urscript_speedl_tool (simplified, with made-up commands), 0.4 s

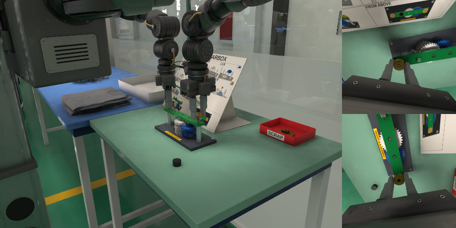R 78 309 858, 0 100 0, 85 0 53, 28. L -24 318 1019, 0 100 0, 14 0 -99, 28. Base. Camera 1220, -2 33 94, 100 5 0

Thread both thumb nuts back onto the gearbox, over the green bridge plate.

right: speedl(in_tool([0.000, 0.000, 0.000, 0.00, 0.00, 0.00]), a=5)
right: rq_move(254)
left: speedl(in_tool([0.000, 0.008, 0.000, 0.00, 0.00, 0.00]), a=5)
left: rq_move(255)
set_base([0.000, 0.000, 0.000])
